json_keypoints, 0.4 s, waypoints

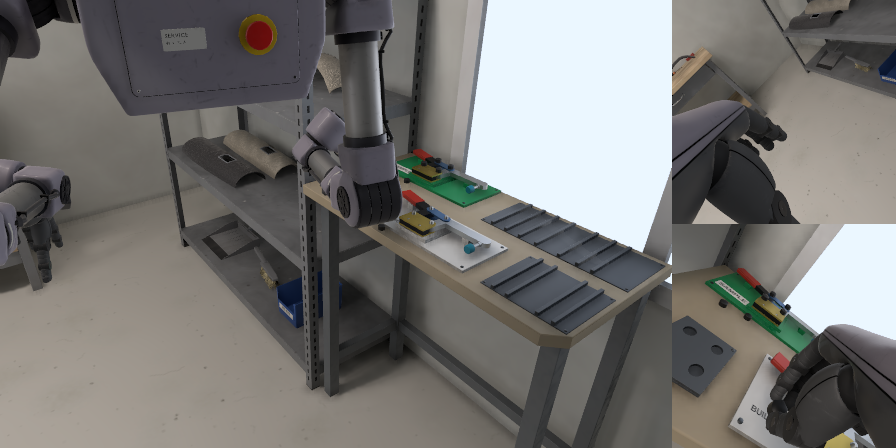R 320 -397 84, 4 -15 -99, 26 -95 15, 10, tips 14 33 124, 21 57 125, 5 57 125, -12 43 56, -28 40 51. L 182 303 117, 0 0 -100, -100 0 0, 96, tips 15 12 123, 26 -105 124, 5 -106 125, -16 -106 122, -40 -102 103. Base. Camera -737 100 628, 81 -31 -49, -36 -93 0
{"right": {"points": [315.8, -378.8, 203.1, 316.5, -382.5, 82.2, 324.2, -410.7, 86.7], "thumb": [14.4, 32.5, 124.1], "index": [21.3, 57.4, 125.4], "middle": [5.0, 56.8, 125.0], "ring": [-11.8, 42.8, 55.7], "little": [-27.8, 40.4, 51.1]}, "left": {"points": [182.0, 302.4, 236.7, 123.9, 302.6, 116.8, 239.9, 302.7, 116.6], "thumb": [15.0, 12.0, 123.1], "index": [25.9, -105.4, 124.4], "middle": [5.0, -106.2, 125.3], "ring": [-16.1, -106.3, 121.7], "little": [-39.7, -102.0, 103.2]}, "base": [0.0, 0.0, 0.000]}

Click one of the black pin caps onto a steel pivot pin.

{"right": {"points": [313.8, -381.7, 203.4, 315.6, -390.0, 83.3, 320.8, -409.1, 86.3], "thumb": [16.5, 53.1, 116.9], "index": [20.3, 46.4, 121.3], "middle": [5.0, 48.1, 120.7], "ring": [-11.6, 42.4, 56.1], "little": [-27.6, 40.5, 51.1]}, "left": {"points": [180.1, 299.8, 235.7, 121.9, 299.8, 115.8, 237.9, 300.0, 115.6]}, "base": [-48.1, -80.5, -0.002]}
